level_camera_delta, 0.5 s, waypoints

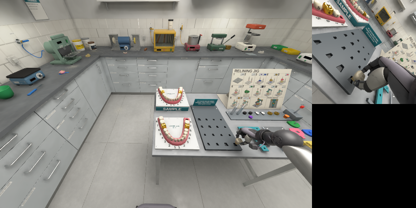R 446 517 285, 0 100 0, -1 0 100, 13, tips 13 20 104, 13 55 105, 6 37 58, -8 34 52. Base. Camera 567, 0 67 74, 100 0 0

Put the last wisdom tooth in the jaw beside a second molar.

R417461559500440500487t501514496i502486496m500500496r500500496
